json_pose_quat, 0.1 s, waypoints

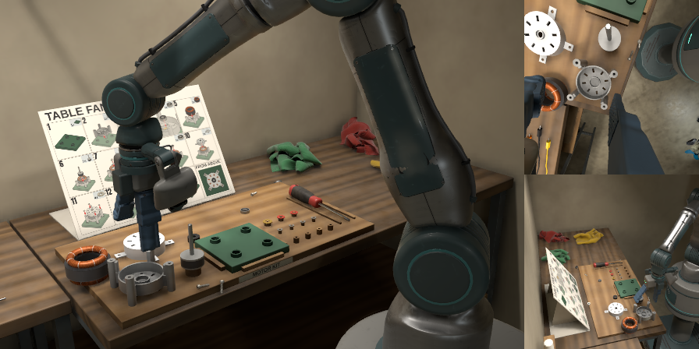R 417 281 129, 1 0 -100, -100 -5 -1, 90. Base. Camera -441 611 579, 78 -51 -35, -56 -83 -2
{"arm": {"position": [0.417, 0.281, 0.129], "rotation": [0.002, -0.724, 0.690, -0.002], "gripper": 0.090}, "base": [0.000, 0.000, 0.000]}

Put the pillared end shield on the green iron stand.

{"arm": {"position": [0.418, 0.281, 0.119], "rotation": [0.003, -0.722, 0.692, -0.002]}}
